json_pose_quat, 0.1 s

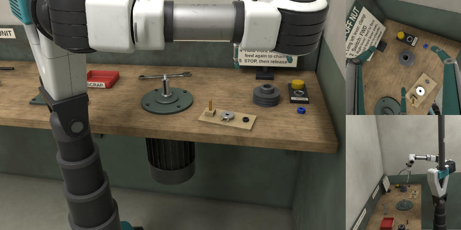R 639 -115 200, 45 6 -89, -70 -59 -40, 175, tips 0 -96 200, 83 48 200, -83 48 200. Base. Camera -168 -813 598, 46 73 -51, 83 -56 -6
{"arm": {"position": [0.639, -0.115, 0.200], "rotation": [0.132, -0.870, 0.433, -0.194], "gripper": 0.175, "thumb": [0.000, -0.096, 0.200], "index": [0.083, 0.048, 0.200], "middle": [-0.083, 0.048, 0.200]}, "base": [0.000, 0.000, 0.000]}

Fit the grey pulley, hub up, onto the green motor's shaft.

{"arm": {"position": [0.649, -0.113, 0.178], "rotation": [0.076, -0.885, 0.445, -0.113], "gripper": 0.157, "thumb": [0.000, -0.084, 0.200], "index": [0.073, 0.042, 0.200], "middle": [-0.073, 0.042, 0.200]}}
